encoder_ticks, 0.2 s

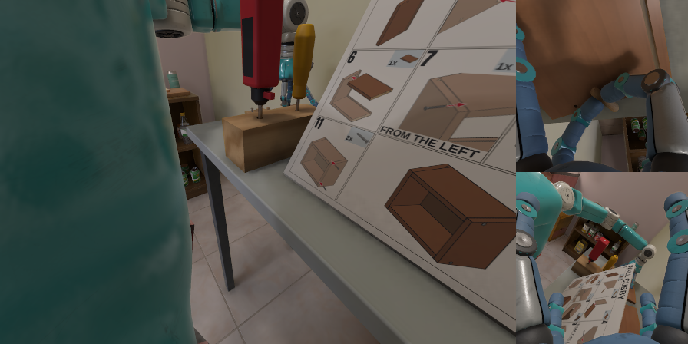R joints 64 38 -9 107 135 -72 76, 342 -78 412, -40 91 -7, 90 37 -25, 126, tips 0 -73 123, 72 0 123, 0 72 123, -72 0 123. L joints 49 75 -40 74 85 -89 47, 495 537 23, 3 -3 -100, -77 -64 0, 3, tips 0 8 110, 87 0 116, 0 -8 110, -85 0 117. Torso joints 368. Base. Head 60 33. Camera 123 77 159, 43 73 -54, 86 -51 0
2781,2484,1942,3262,3581,1231,2915,126,0,-73,123,72,0,123,0,72,123,-72,0,123,2601,2898,1587,2893,3013,1041,2585,3,0,8,110,87,0,116,0,-8,110,-85,0,117,368,0,0,2048,2726,2419

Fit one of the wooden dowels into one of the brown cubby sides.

2781,2484,1942,3262,3581,1231,2915,126,0,-73,123,72,0,123,0,72,123,-72,0,123,2601,2898,1587,2893,3013,1041,2585,0,0,6,108,89,0,115,0,-4,108,-86,0,117,368,0,0,2048,2724,2419
